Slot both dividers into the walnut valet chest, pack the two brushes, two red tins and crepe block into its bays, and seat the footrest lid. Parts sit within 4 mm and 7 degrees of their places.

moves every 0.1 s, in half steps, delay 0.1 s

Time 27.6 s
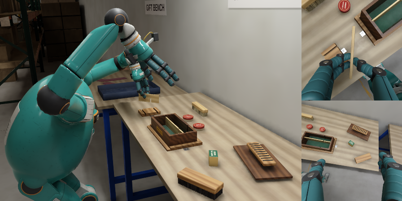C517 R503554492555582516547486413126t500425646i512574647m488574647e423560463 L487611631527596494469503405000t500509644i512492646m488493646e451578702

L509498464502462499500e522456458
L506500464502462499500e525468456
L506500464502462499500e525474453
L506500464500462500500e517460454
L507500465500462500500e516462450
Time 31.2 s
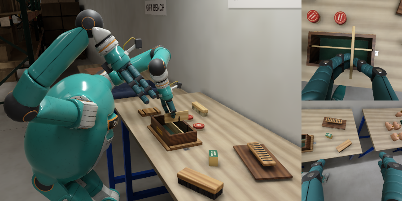C517 R489554453558582497516486402126t500425646i512574647m488574647e404560451 L518613562526595515532506406000t500509645i512492646m488493646e508556628

L498512501499500496500
L496524501501502492500
L496528501503502490500
L496524501501500492500
L498518501500500493500
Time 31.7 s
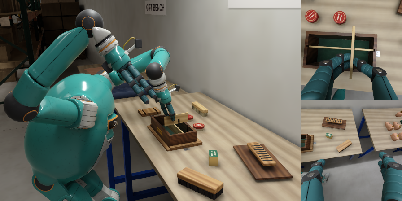C517 R489554453558582497515486402126t500425646i512574647m488574647e404560451 L517618562531594516532506405000t500509645i512492646m488493646e508557627

L498512501501500494500
L499506498
L501504494
L503504493
L503502493500500503500
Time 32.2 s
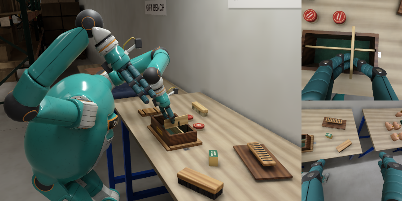C517 R489554453558582497515486402126t500425646i512574647m488574647e404560451 L517620562534593517532505406000t500509645i512492646m488493646e508558625

L502502496498502504500
L500506500498502504500
L498506501498502504500
L498504501498502504500
L498504501500500503500
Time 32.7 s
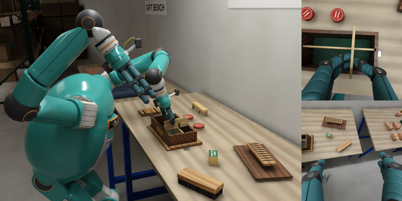C517 R489554453558582497515486402126t500425646i512574647m488574647e404560451 L517621562531594515531505405000t500509645i512493646m488493646e509559627

L498504501501496502500
L500502503500494500500
L500500503498494501500
L504502502499500506500
L506504501499504508500
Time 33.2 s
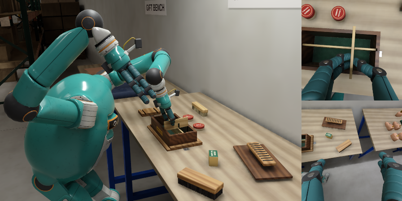C517 R489554453558582497515486402126t500425646i512574647m488574647e404560451 L517622562529594515534505406000t500509645i512493646m488493646e509560627

L504502499
hold
hold
hold
L500514500
L499530498
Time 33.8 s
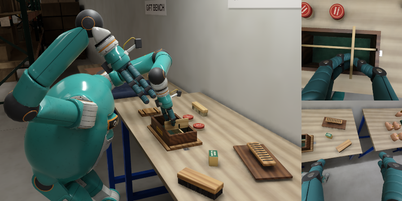C517 R489554453558582497515486402126t500425646i512574647m488574647e404560451 L518623562526595514532505405000t500509645i512493646m488493646e510561628

L499540498500500497500
L500540500
L500534500
L500528500
L500516500498500501500
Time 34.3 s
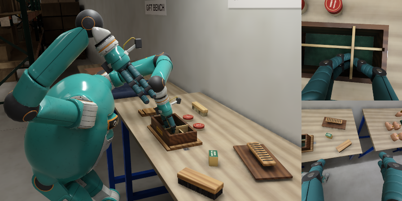C517 R489554453558582497515486402126t500425646i512574647m488574647e404560451 L517632562527595515532505405000t500509645i512493646m488493646e511566626

L500506500
hold
hold
Lt500487494i500512495m500512495
Lt500501500i500501500m500501500
Lt500501500i500499500m500499500
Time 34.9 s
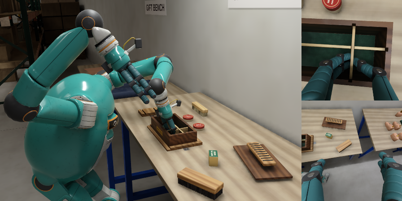C517 R489554453558582497515486402126t500425646i512574647m488574647e404560451 L517634562527595514532505405000t500510645i512492646m488492646e512567627

Lt500502500i500497500m500497500
Lt500503500i500496500m500496500
hold
Li500497500m500497500
hold
Lt500501500i500498500m500498500
